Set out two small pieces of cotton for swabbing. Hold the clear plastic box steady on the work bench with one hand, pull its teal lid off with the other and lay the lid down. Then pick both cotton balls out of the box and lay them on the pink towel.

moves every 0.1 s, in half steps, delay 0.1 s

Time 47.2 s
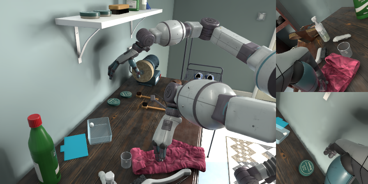C527 R484609506500600500401500486119t522477647i530639648m506639649e612547563 L526642386500600500536500593000t519454654i525435655m509444578e582553313

L500494500t503499498i500496499m500501507
L500486500t502508499i498486500m500501512
L500478500t502510499i498482500m500499509
L498456500t501510500i498486499m500500507
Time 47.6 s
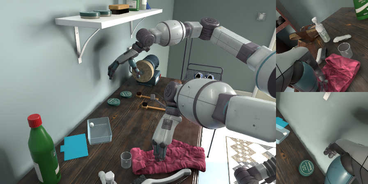C527 R484609506500600500401500486119t522477647i530639648m506639649e612547563 L526640386500600500536500593005t521460653i524424655m509445589e582552313

L495436505500504500500t500505500i499494500m500500503e510462501
L476438518498516502500t500501500i500501500
L460458530499528504500m500501501
L447482538497536507500t500499500
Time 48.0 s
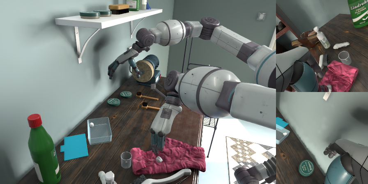C527 R484609506500600500401500486119t522477647i530639648m506639649e612547563 L522628389499600499545501589012t521464653i523419655m509445592e583546314

L441492539497538508500
L441498541499540508500e493496521
L443496541499540508500
L443496541499540508500
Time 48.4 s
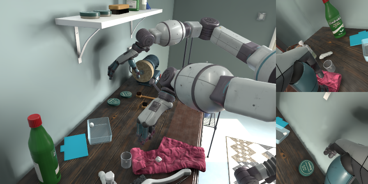C527 R484610506500600500401500486119t522477647i530639648m506639649e612547563 L510627397494600498568505573011t521464653i523420655m509446593e582545319

L441498539499540508500
L441500539499540508500e495508507
L441500539499540508500e496502511
L443498541499540510500
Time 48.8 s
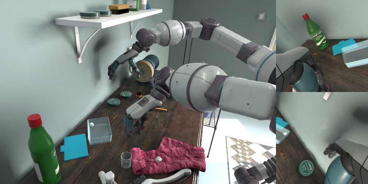C527 R484610506500600500401500486119t522477647i530639648m506639649e612547563 L498626405489599499585510552011t521464653i523420655m509446593e581546321

L443496541499540510500
L443498539499540508500
L441498537499540508500
L441498539499540508500e493514509
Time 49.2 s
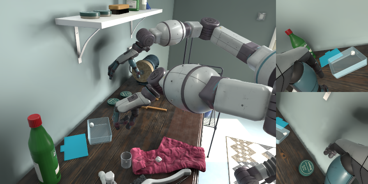C527 R484609506500600500401500486119t522477647i530639648m506639649e612547563 L486625414484599501595515526011t521464653i523420655m509446593e579549323

L443498541499540508500e495514507
L443498541499540508500e492518511
L441498539501540508500e491524509
L441498537501540510500e488524516
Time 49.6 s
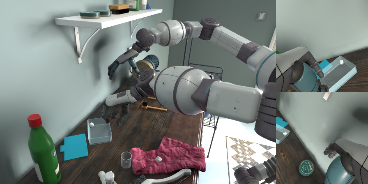C527 R484609506500600500401500486119t522477647i530639648m506639649e612546563 L474624422480598504598520499011t521464653i523420655m509446593e577552326

L441502537499540508500e488530518
L441498541499540508500e488524526
L441498541499540508500
L443500539501538508500
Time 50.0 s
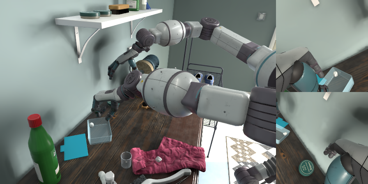C527 R484610506500600500401500486119t522477647i530639648m506639649e612547563 L462623430477597508593524472011t521464653i523420655m509446593e574557332

L446508534501536508500
L461524524501524506500
L477538511e493530519
L493530505
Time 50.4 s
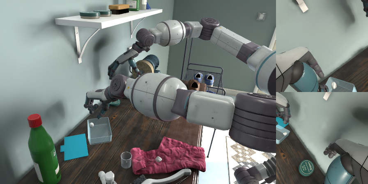C527 R484610506500600500401500486119t522477647i530639648m506639649e612547563 L454627435476596512586527456011t521464653i523420655m509446593e572565338

L498512502
hold
hold
L498520502
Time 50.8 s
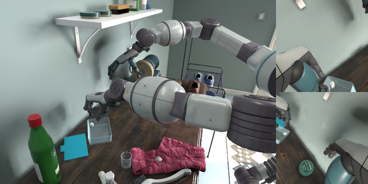C527 R484609506500600500401500486119t522477647i530639648m506639649e612547563 L454629436476596513586527456011t521464653i523420655m509446593e572565339

L495538507
L495548509
L493544507
L495538505e496520513
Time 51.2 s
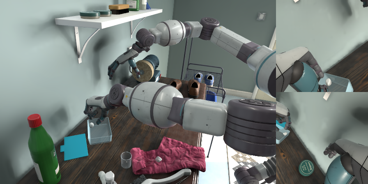C527 R484610506500600500401500486119t522477647i530639648m506639649e612547563 L453637437476596513586527456011t521464653i523420655m509446593e571571341

L497534505e496516513
L498526502e499510506
L504522497
L511512492
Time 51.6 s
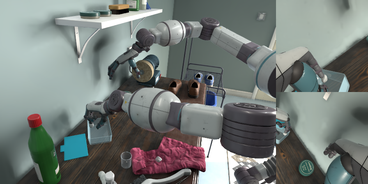C527 R484609506500600500401500486119t522477647i530639648m506639649e612547563 L452643437476596513586527456011t521464653i523420655m509446593e570573342

L516506486
L518500485i500501500
L518500485
L516492488
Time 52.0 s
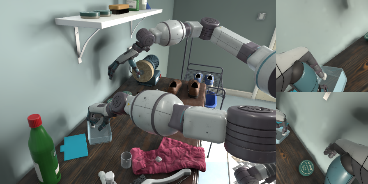C527 R484609506500600500401500486119t522477647i530639648m506639649e612547563 L456643435475596513586528456010t521463653i523420655m509446593e571572337

L513478490
L507460493e504470489
L504450499e505464495
L500450500504492499500
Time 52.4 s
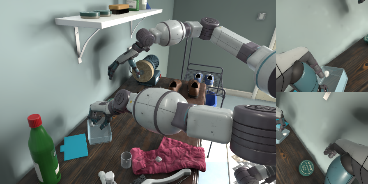C527 R484609506500600500401500486119t522477647i530639648m506639649e612547563 L458636433475596513586528456010t521464653i523421655m509446593e572567334

L502462500510484499500
L502480498516476498500
L503494495518470497500
L503502495520466499500
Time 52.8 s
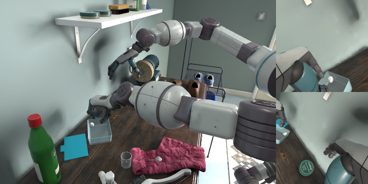C527 R484609506500600500401500486119t522477647i530639648m506639649e612547563 L458631433474595518592530473010t521464653i523421655m509446593e573567332

L504504497520466499500
L504504497520466499500e499524494
L504504497520466497500
L504504497520466497500
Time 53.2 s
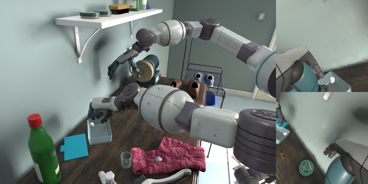C527 R484609506500600500401500486119t522477647i530639648m506639649e612547563 L459632432470592525595531500010t521464653i523421655m509446593e573571330

L504506499520466497500e499522504
L504504497520466499500
L504504499520466499500
L506504499520466499500
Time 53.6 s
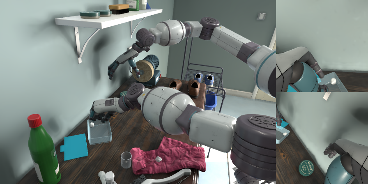C527 R484609506500600500401500486119t522477647i530639648m506639649e612547563 L459632432465588531592527527010t521464653i523421655m509446593e573577331

L504504499520466497500e494518517
L504506499520466497500
L504504499518466497500
L506504497518466497500
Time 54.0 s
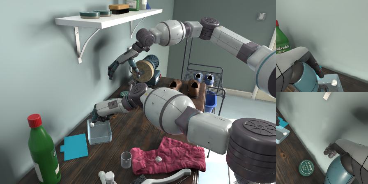C527 R484609506500600500401500486119t522477647i530639648m506639649e612547563 L460633432459584534583520552010t521464653i523421655m509446593e572581334

L504504497520466499500e495514521
L504504499520466499500
L504504499518466497500
L506504499518466497500
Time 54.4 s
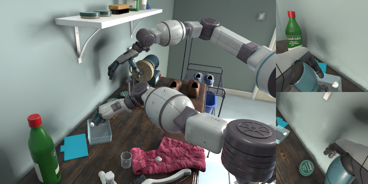C527 R484609506500600500401500486119t522477647i530639648m506639649e612547563 L461633432451580535568510572010t521464653i523421655m509446593e571585338

L506506499518470497500
L504502501514476498500
L502502500510482499500e498502516
hold
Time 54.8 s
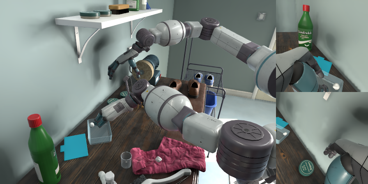C527 R484609506500600500401500486119t522477647i530639648m506639649e612547563 L461634432446577535554500584010t521464653i523421655m509446593e570588342

hold
hold
hold
L492498513502496500500t500501500i500499500
L486496528502492500500t500505500i499495500
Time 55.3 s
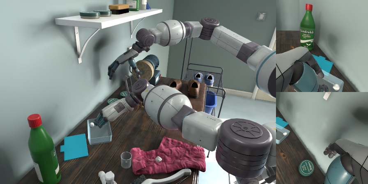C527 R484609506500600500401500486119t522477647i530639648m506639649e612547563 L461634432446577534553500585010t521464653i523421655m509446593e570587343

L484496541502490498500t500508500i499492500
L483496539502488498500t500510500i499489500
L483496537504488499500t500510500i499490500
L483496537504488499500e497496565
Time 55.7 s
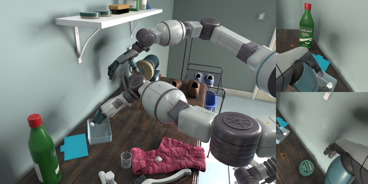C527 R484609506500600500401500486119t522477647i530639648m506639649e612547563 L458633439444577532547497588023t521472653i522411655m509446593e569588356

L481496539502488500500e500494571
L483496539502490500500e502496566
L486506530502492500500
L488516516
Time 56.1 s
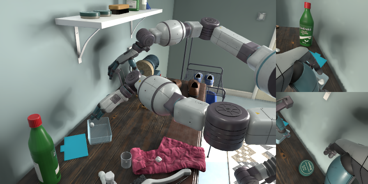C527 R484609506500600500401500486119t522477647i530639648m506639649e612547563 L454633447443577529540495591030t521477653i522407655m509446593e569588369

L491522507
L492524503
L493524505
L495522507
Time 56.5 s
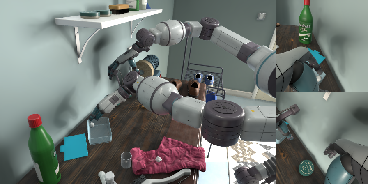C527 R484609506500600500401500486119t522477647i530639648m506639649e612547563 L452637448442576529539495592031t521477653i522407655m509446593e570591373

L497520505
L498518500
L500516498
L500516498i500500499
